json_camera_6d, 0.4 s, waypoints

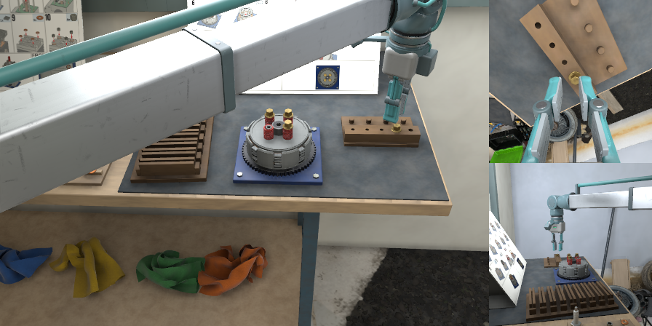R 277 -98 851, 5 75 66, 58 -56 59, 20. Base. Camera 581, -5 -75 -66
{"arm": {"position": [0.277, -0.098, 0.851], "rotation": [-0.812, -0.351, 0.466, 0.581, -0.562, 0.589], "gripper": 0.020}, "base": [0.000, 0.000, 0.000]}

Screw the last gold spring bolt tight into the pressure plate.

{"arm": {"position": [0.287, -0.094, 0.855], "rotation": [-0.841, -0.322, 0.435, 0.538, -0.580, 0.612], "gripper": 0.020}, "base": [0.000, 0.000, 0.000]}
